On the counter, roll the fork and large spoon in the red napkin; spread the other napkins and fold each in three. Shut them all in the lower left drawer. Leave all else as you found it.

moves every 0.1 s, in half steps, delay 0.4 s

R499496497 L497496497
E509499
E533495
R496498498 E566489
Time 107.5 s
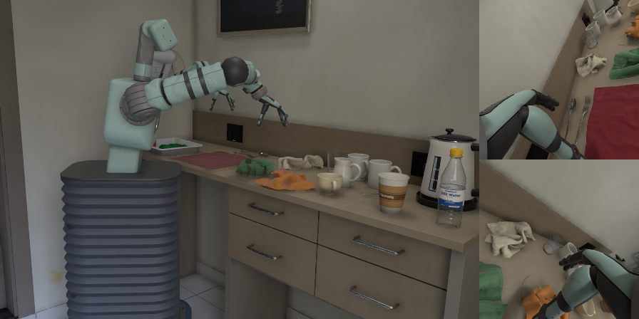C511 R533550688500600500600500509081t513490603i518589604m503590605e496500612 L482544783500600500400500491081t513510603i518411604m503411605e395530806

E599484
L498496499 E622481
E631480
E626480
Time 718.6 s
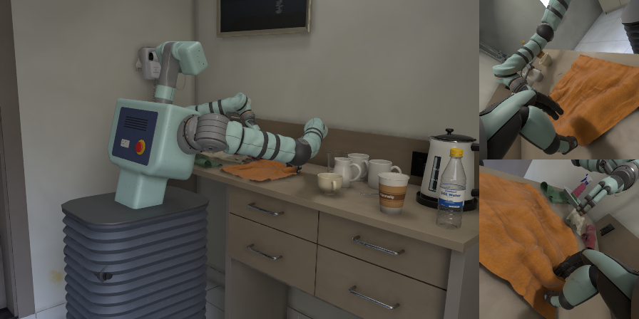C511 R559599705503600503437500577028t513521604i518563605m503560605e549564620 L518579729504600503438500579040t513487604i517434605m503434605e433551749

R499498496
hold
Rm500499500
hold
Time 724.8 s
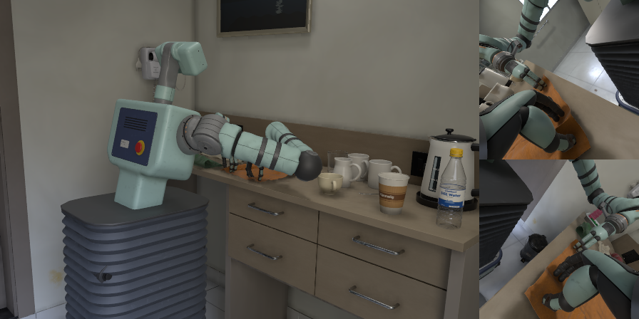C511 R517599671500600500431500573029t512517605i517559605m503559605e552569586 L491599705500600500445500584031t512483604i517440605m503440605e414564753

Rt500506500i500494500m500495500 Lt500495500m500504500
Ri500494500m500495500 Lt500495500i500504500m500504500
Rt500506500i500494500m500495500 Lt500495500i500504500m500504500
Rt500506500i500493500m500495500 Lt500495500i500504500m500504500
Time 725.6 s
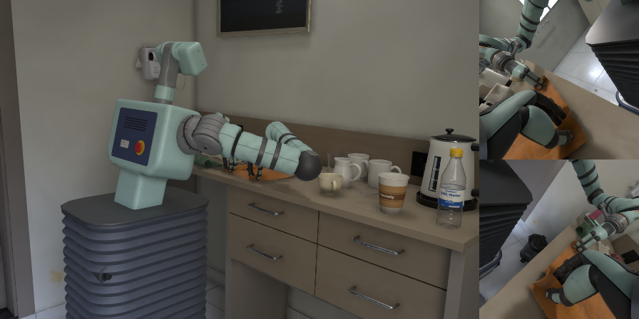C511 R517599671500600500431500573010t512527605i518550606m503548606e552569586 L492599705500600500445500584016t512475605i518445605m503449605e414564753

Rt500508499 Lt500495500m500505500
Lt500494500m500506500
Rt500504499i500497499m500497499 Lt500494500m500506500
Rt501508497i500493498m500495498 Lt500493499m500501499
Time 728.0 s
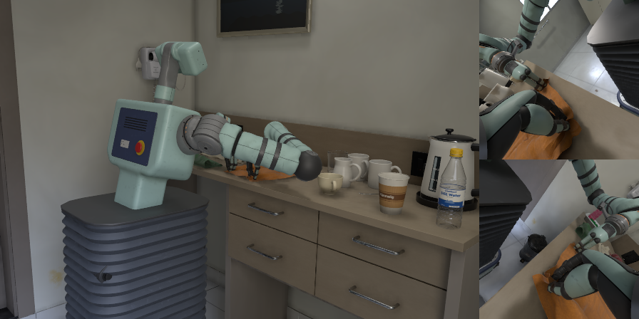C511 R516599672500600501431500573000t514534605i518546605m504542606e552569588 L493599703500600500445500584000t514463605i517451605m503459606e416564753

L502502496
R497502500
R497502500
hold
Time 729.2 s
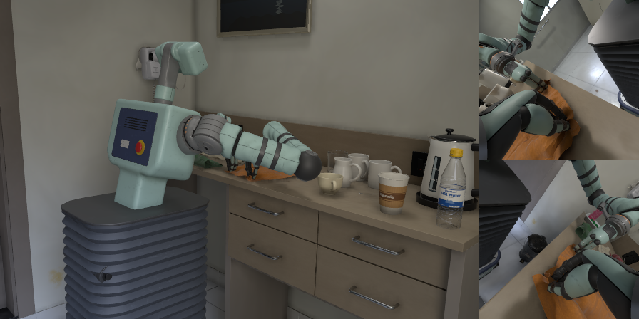C511 R515599673500600500431500573000t514534605i518546605m504542606e552569589 L494599702500600500445500584000t514463605i517451605m503459606e417564752

R503476503 L500478500i499508497m502507497
R505472506 L503474503500498500500
R509468508500502500500 L505468506500494500500
R512464511500504500500 L507464507500492500500
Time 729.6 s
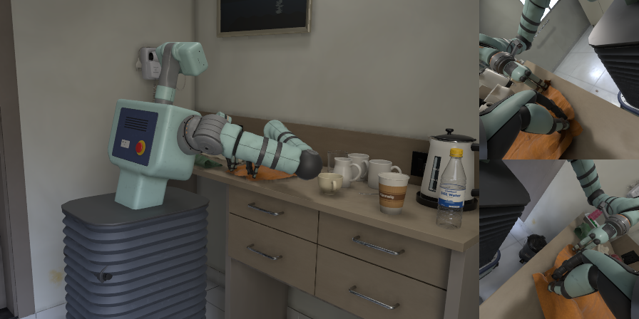C511 R516597673500600500431500573000t514535605i519546605m503542606e553567590 L494597703500600500445500583000t515461605i518451605m502460606e417562753

R513462512 L507462507500492500500
R513462512500502500500 L507462507500492500500
R512464511 L507464507500492500500
R509470508500502500500 L507470505500494500500
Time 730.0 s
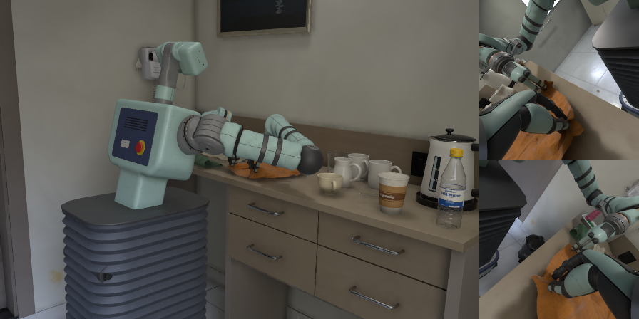C511 R517591675500600500432500573000t514535605i519546605m503542606e554564591 L495592703500600500443500582000t515461605i517451605m503460606e418559753

R507480505 L504480502500496500500
R501488501 L500488500
hold
hold
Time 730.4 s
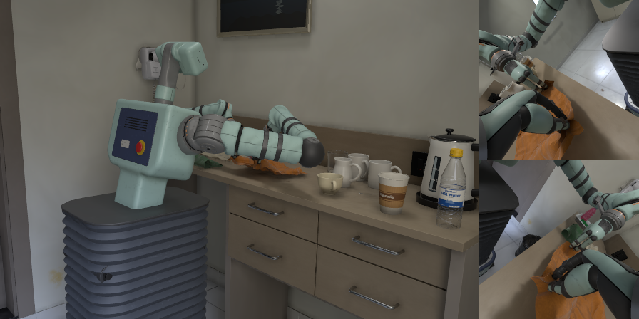C511 R521583678500600500433500574000t514535605i519546605m503542606e555558594 L497583705500600500438500578000t515461605i517451605m503460606e419553754

hold
R501492501501502499500 L501492501
R507486505 L504486504501500499500
R514474509502500496500 L508474509503498497500
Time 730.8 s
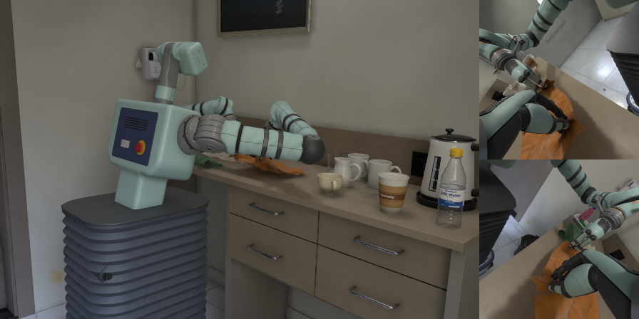C511 R521581678500600500434500575000t514535605i519546605m503542606e555557595 L497581706500600500437500578000t515461605i517451605m503460606e419552754

R518464514503500495500 L513464515503498495500
R523456517504500496500 L519456518505498493500
R524452518504500496500 L520450520505498493500
R526450520505500493500 L521450521506498495500
R526448520505500493500 L521450521506498495500
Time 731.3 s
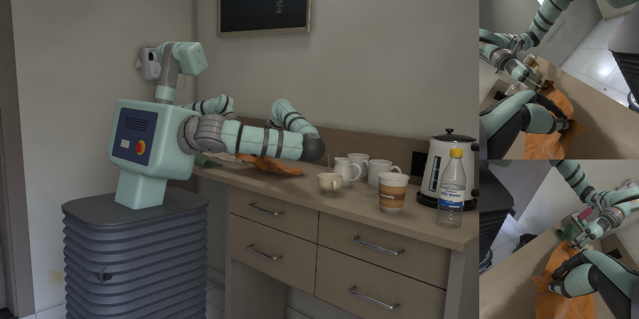C511 R524577680502600501434500575000t514535605i519546605m503542606e555554596 L499577708501600501436500577000t515461605i517451605m503460606e420550754

R526448520505500493500 L521450521505496493500
R526450520507500493500 L521450521505496493500
R524450521507500493500 L523450523505498493500
R524450521506500492500 L524450524507498493500
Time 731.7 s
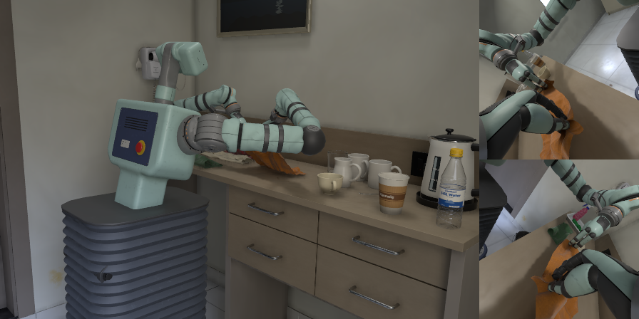C511 R529568684505600504434500575000t514535605i519546605m503542606e556550600 L504569712505600505435500576000t515461605i517451605m503460606e423545753

R526450523506500492500 L524450521507498493500
R526452523506500492500 L524450521506498492500
R524450521506500492500 L523450523508498491500
R524450521509500492500 L523450523508498491500
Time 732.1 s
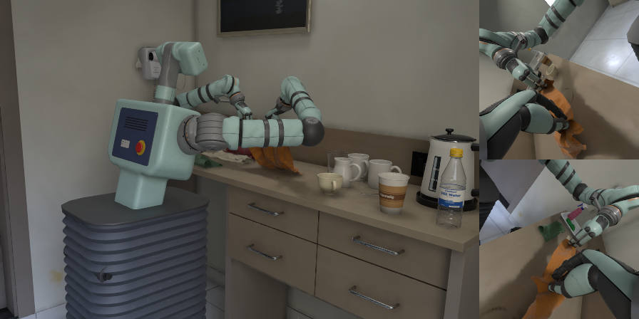C511 R536557689509599509434500575000t514535605i519546605m503542606e555544604 L509558717510599508434500575000t515461605i517451605m503460606e426539752

R524450521509502492500 L524450521506498492500
R524450521506502492500 L526450523507498493500
R524450521506500492500 L524450524509498492500
R523452523508500491500 L523452523508498491500
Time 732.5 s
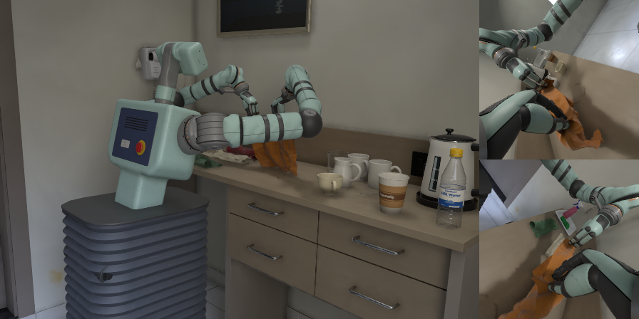C511 R542547695515598513434500575000t514535605i519546605m503542606e554538610 L515547723515598513433500574000t515461605i517451605m503460606e430533750

R520456520508500491500 L520456520506500492500
R517460517506500492500 L517460517507500493500
R513470512 L512470511506500495500
R507480507503500497500 L505482506
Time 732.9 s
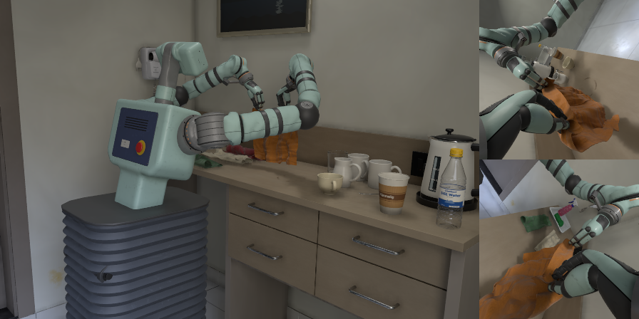C511 R548536700520596518434500575000t514535605i519546605m503542606e552532616 L521537728520596519432500573000t515461605i517451605m503460606e435528746

R500490503503500497500 L501490501
L499494499
L496496498501500499500
hold
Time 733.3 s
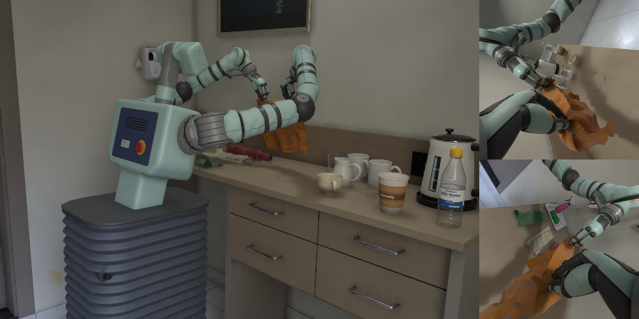C511 R553528704525594521434500575000t514535605i519546605m503542606e550528621 L526529732524594523432500573000t515461605i517451605m503461606e439523743

hold
L499498499
hold
hold
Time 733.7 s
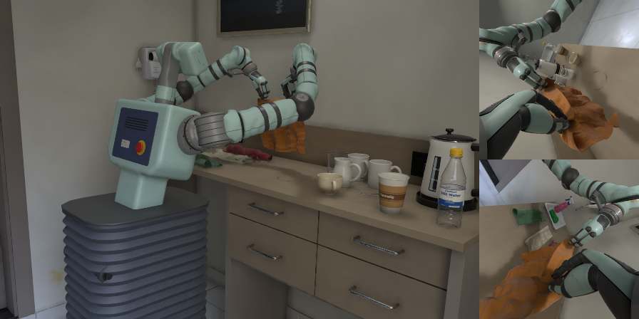C511 R553527705526594523434500575000t514535605i519546605m503542606e549527621 L526528733525594523432500573000t515461605i517451605m503461606e439523742

hold
hold
hold
hold
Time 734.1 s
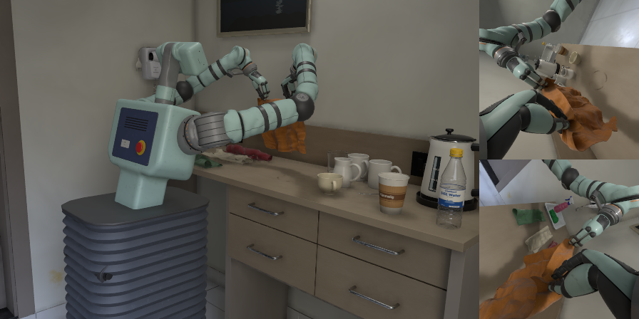C511 R553527705526594523434500575000t514535605i519546605m503542606e549527621 L526528733525594524432500573000t515461605i517451605m503461606e439523742

hold
hold
R499498499 L497498500
R499498501 L499498501
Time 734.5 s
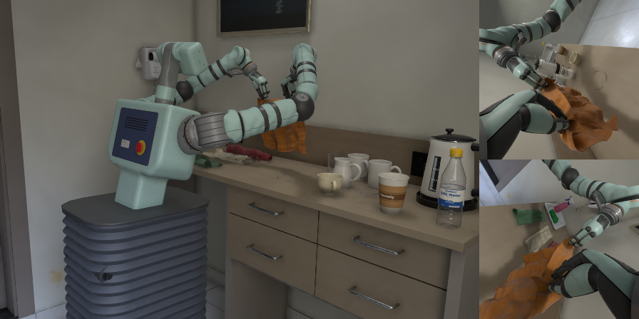C511 R553527705526594523434500575000t514535605i519546605m503542606e549527621 L526528733525594524432500573000t515461605i517451605m503461606e439523742

R498500504 L498500504
R498502504501500499500 L498502504
R500504506 L498504507501500499500
R502506509 L501504510
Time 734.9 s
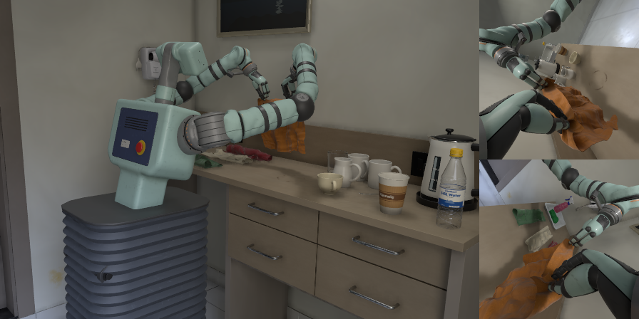C511 R553528705526594523434500575000t514535605i519546605m503542606e549527621 L526528733525594524432500573000t515461605i517451605m503461606e439523743

R502508511501500499500 L501506513501498499500
R500508516503500497500 L502510514502500496500
R502510517 L502512517
R503512519502500496500 L502512520501500499500
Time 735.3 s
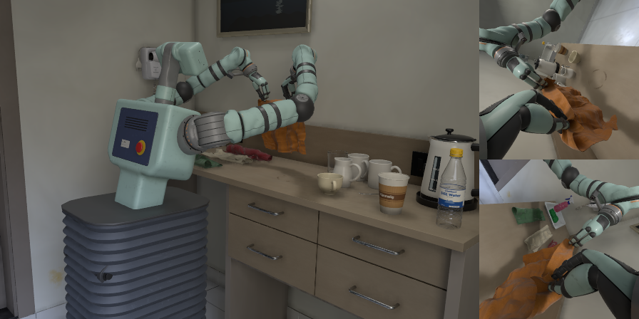C511 R554529706526594523434500575000t514535605i519546605m503542606e549528622 L527529735525594524432500573000t515461605i517451605m503461606e439524743

R503514521 L503514521503498497500
R501516523503500497500 L503516521503500497500
R504516523504500496500 L503516524503500497500
R504514523 L504514523504500496500
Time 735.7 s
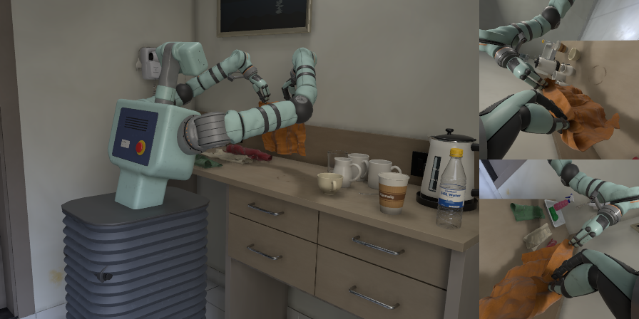C511 R555532710527593524434500575000t514535605i519546605m503542606e548530625 L528532739527593525432500573000t515461605i517451605m503461606e439526744

R504514523503502497500 L504516523
R503516521503502497500 L503516521503500497500
R502518517502500496500 L502518517503500497500
R502518511 L502518511
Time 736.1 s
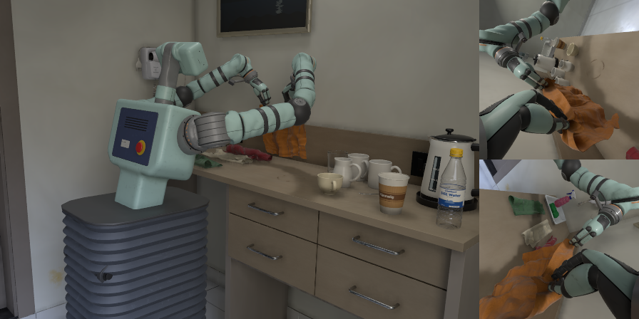C511 R556536716530592526434500575000t514535605i519546605m503542606e547532629 L529536744529592527432500573000t515461605i517451605m503461606e439529744

R500520506501500499500 L501520504501500499500
R499522499 L499522499
R498522494 L498522494
R498522491 L496520493
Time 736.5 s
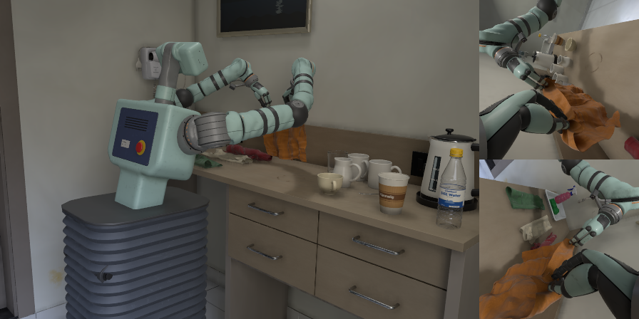C511 R558540721532591527434501575000t514535605i519546605m503542606e546535632 L531540749530591528432500573000t515461605i517451605m503461606e439532745

R497518487 L495518488
R495516483 L495518483499500501500
R494512478499500501500 L494514478497500503500
R495510473498500504500 L493510474
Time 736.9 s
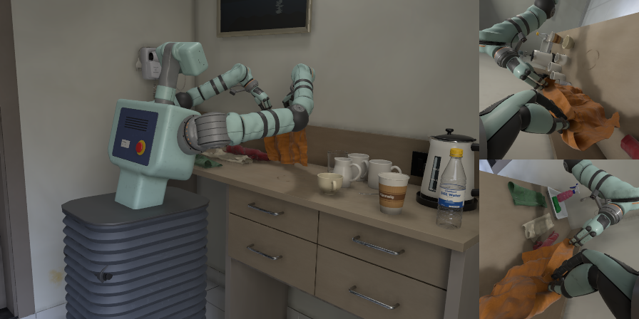C511 R558545721532591528434500575000t514535605i519546605m503542606e547538630 L531545750531591529432500573000t515461605i517451605m503461606e438535746

R495510470498500504500 L493508471499500501500
R495510470497500503500 L493508471497500503500
R493508471497500503500 L493510471497500503500
R493510471497500503500 L493510471497500503500
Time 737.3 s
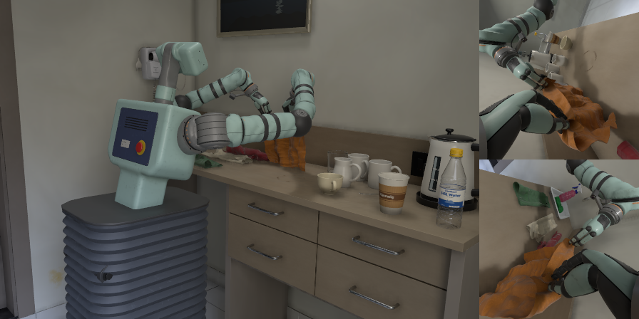C511 R557550717531591527434500575000t514535605i519546605m503542606e550542625 L530550746530591528432500573000t515461605i517451605m503461606e436539747

R492510470497500503500 L492510470497500503500
R489510470496500504500 L491510468497500503500
R489508470496498504500 L489510470496500504500
R489510470497498505500 L486510469496500504500
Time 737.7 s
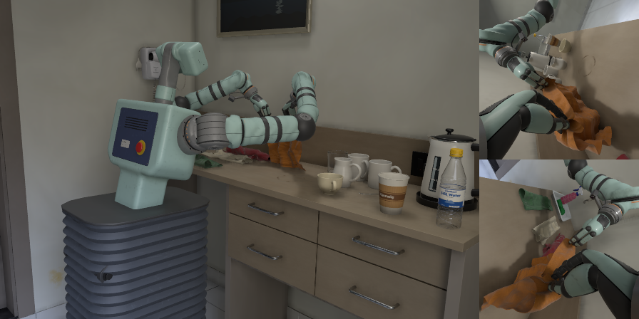C511 R556552711529592526434500575000t514535605i519546605m503542606e552544619 L529553739528592527431500573000t515461605i517451605m503461606e435540748

R486510469497500505500 L486510469496500504500
R486512469496500504500 L488510468496502504500
R488510468496500504500 L486510469496502504500
R486510469496500504500 L485512471496500504500
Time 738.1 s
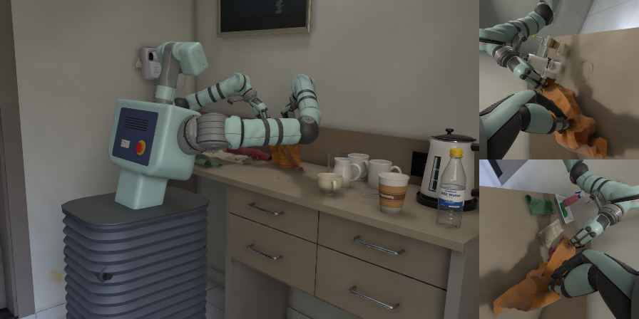C511 R554555704527593523434500575000t514535605i519546605m503542606e554546613 L527556733526594524431500573000t515461605i517451605m503461606e434541748

R483512472496500504500 L483512472497500505500
R480516472495500507500 L480514472497500505500
R476518473495500507500 L478518472494500505500
R475518474494500505500 L473520473494500505500
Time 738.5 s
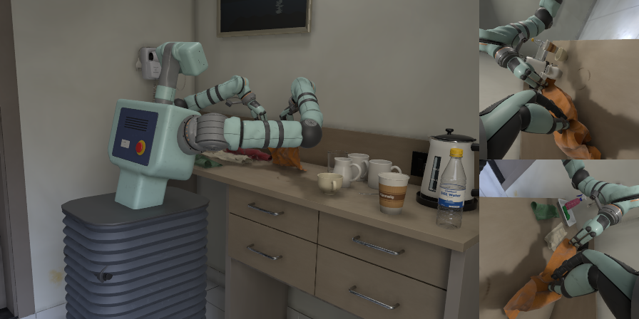C511 R552559698524595521434500575000t514535605i519546605m503542606e555548607 L525559726523595521432500573000t515461605i517451605m503461606e433543749

R473518476494500505500 L472520474494500505500
R472520474495500507500 L473520476494500505500
R472520474495500507500 L472520474494500505500
R472522474494500505500 L472520474495500507500
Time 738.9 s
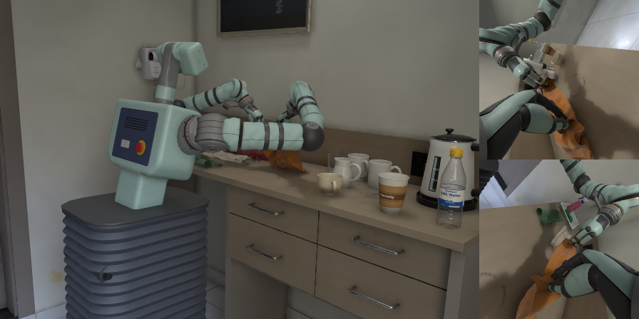C511 R547563692520596518434500575000t514535605i519546605m503542606e556549601 L520563720519596518432500573000t515461605i517451605m503461606e431544750

R473522476494500505500 L472520477495502507500
R472522477495500507500 L472522477494502505500
R473522479495500507500 L472524477494500505500
R473524479494500505500 L473526479494500505500
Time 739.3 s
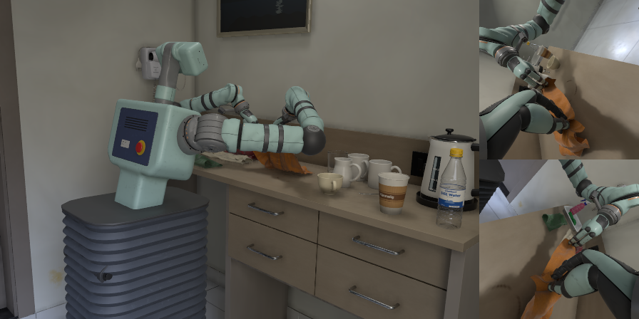C511 R542567687516598514434500575000t514535605i519546605m503542606e556551597 L515568715516598514431500573000t515461605i517451605m503461606e429546751

R473526479494498505500 L474526480494500505500
R474526480497498505500e496524490 L473526481497500505500
R473526481497500505500 L473526481497500505500
R473526481494500505500 L474526480494500505500
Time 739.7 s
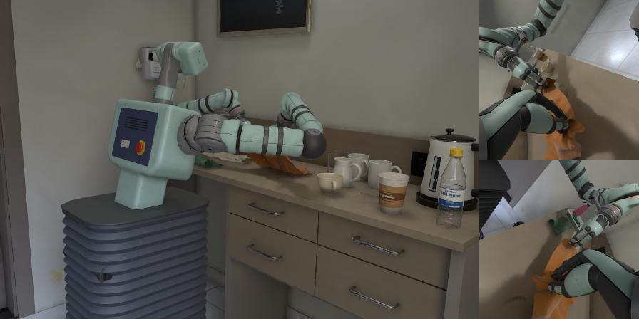C511 R536573682512599511434500575000t514535605i519546605m503542606e556553593 L509573710512599511432500573000t515461605i517451605m503461606e426549752

R474526480494500505500 L474526480494500505500
R476526482496500504500 L476524482496500504500
R478524485496500504500 L478524485496500504500
R481522485496500504500 L480522486497500505500
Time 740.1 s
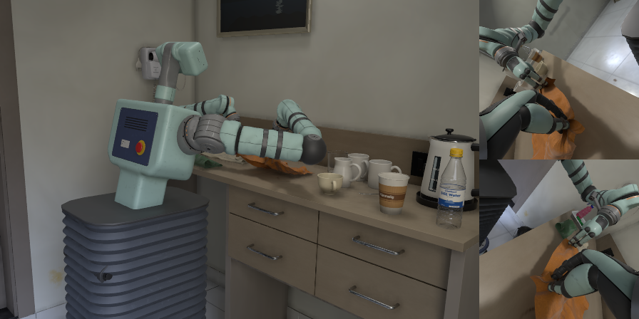C511 R530580677508599508434500575000t514535605i519546605m503542606e555557589 L503580705508599507432500573000t515461605i517451605m503461606e422552753

R482520486498500504500 L482522486
R484520488498500504500 L484520488497500503500
R485516489497500503500 L485516489
R486514491 L486514491497500503500
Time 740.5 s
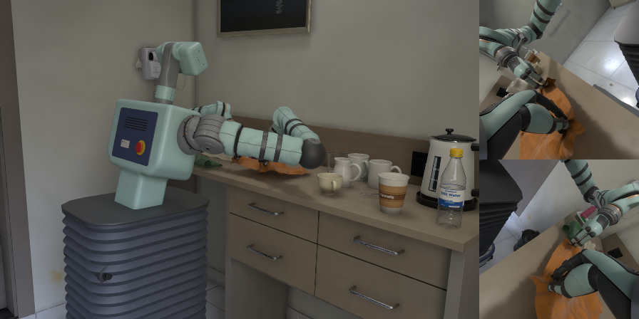C511 R525587673504600503434500575000t514535605i519546605m503542606e554560586 L498587701504600503431500573000t515461605i517451605m503460606e419556753

R488512492499500501500 L488512492
R489510494497500503500 L489510494
R492508494 L492508494499500501500
R493504495 L493504495
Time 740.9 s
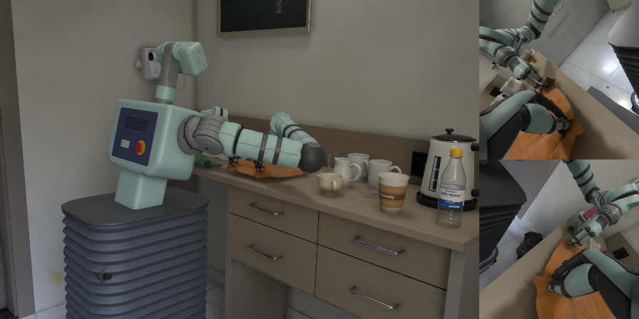C511 R522591670502600502434500575000t514535605i519546605m503542606e553563584 L495592699502600501431500573000t515461605i517451605m503460606e418559753

R495502497 L495502497
L495500497
R497498497 L497498497
hold
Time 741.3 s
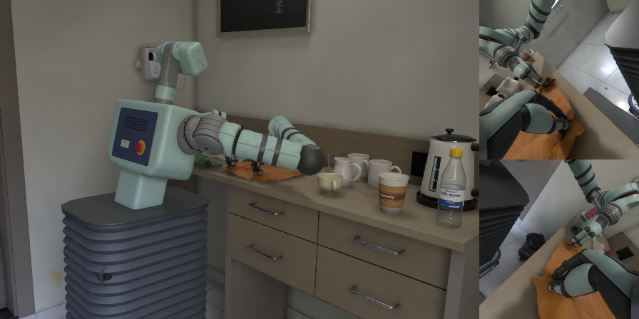C511 R520594669500600500434500575000t514535605i519546605m503542606e553564584 L493594697501600500431500573000t515461605i517451605m503460606e417560753

hold
hold
R497500500 L497500500
R497504500 L497504500
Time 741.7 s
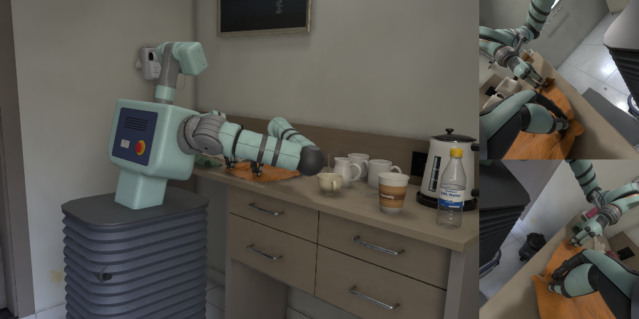C511 R519595668500600500434500575000t514535605i519546605m503542606e553564583 L492595697500600500431500573000t515461605i517451605m503460606e417561753

R497508497 L496506498
R497508497 L496508498
R497508497 L496508498
R499508499 L497508500
R499508499 L497508500
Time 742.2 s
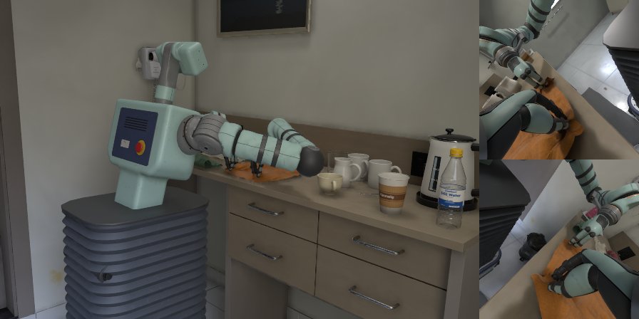C511 R519596669500600500434500575000t514535605i519546605m503542606e553564583 L492596697500600500431500573000t515461605i517451605m503460606e416561753

R499506499 L496506498
hold
R499502499
hold
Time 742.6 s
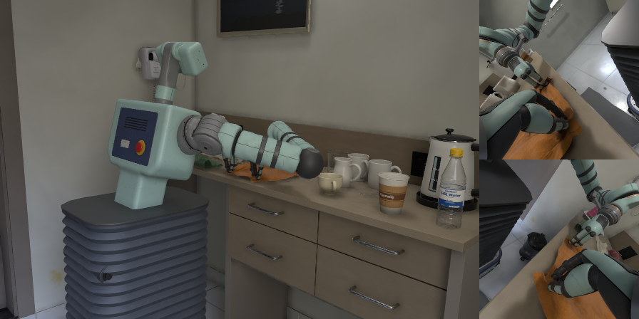C511 R519598668500600500434500575000t514535605i519546605m503542606e552566582 L492598697500600500431500573000t515461605i517451605m503460606e416563753

hold
Rt500513495i498492497m501497498 L499500501t499489496i500506498m501503498
Rt499499499i499503500m500508500 Lt498504500i501497500m500491500
Rt499483500i499515500m500517500 Lt498519500i501487500m500479500
Rt499478500i500518500m500521501 L497500500t498523500i500485500m500476501
R499500499t499477500i500520500m500518500 Lt498528499i500486500m501481499
Rt499481499i500516499m500516499 Lt499524498m501483498
